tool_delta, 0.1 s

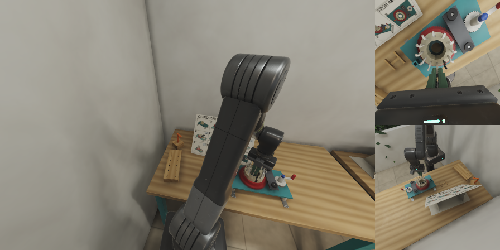R 345 568 405, 0 100 0, 75 1 -66, 4. Base. Camera 1562, 0 57 82, 100 0 0

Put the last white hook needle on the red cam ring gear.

R500500514500500500497 B500500500
